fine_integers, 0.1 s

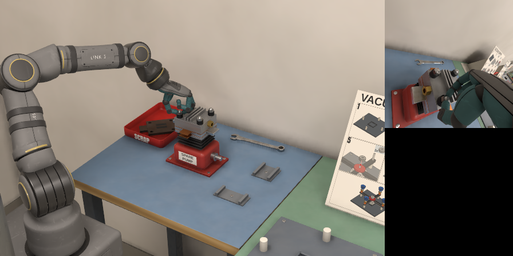R 519 -31 978, 0 0 -100, 58 -81 0, 4, tips 14 27 90, 15 49 93, 5 37 54. Camera -676 -940 1847, 69 50 -52, 57 -82 -4
51905,-3106,97816,29874,9641,0,357,1387,2682,9040,1526,4897,9301,544,3702,5429

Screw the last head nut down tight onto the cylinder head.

51890,-3041,97790,30467,7533,-3,0,1769,4780,7687,2031,2661,7449,544,3702,5296
